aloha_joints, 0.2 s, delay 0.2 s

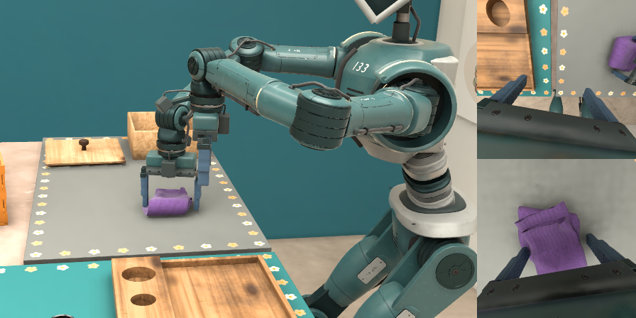R joints 94 4 -116 65 -74 68 -28, 525 -3 811, -1 1 -100, -100 9 1, 110. L joints 98 52 -87 106 -83 97 -125, 443 226 973, 0 -1 -100, -1 -100 1, 110. Torso joints 337. Base. Camera 411 1560 1412, -2 -95 -30, -100 1 4
[1.705, 0.901, -1.519, 1.850, -1.443, 1.691, -2.188, 1.00, 1.642, 0.066, -2.030, 1.142, -1.293, 1.191, -0.480, 1.00, 0.337, 0.000, 0.000, 0.000]

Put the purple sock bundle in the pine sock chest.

[1.704, 0.900, -1.520, 1.848, -1.443, 1.691, -2.190, 1.00, 1.635, 0.064, -2.032, 1.138, -1.296, 1.185, -0.480, 1.00, 0.336, 0.000, 0.000, 0.000]
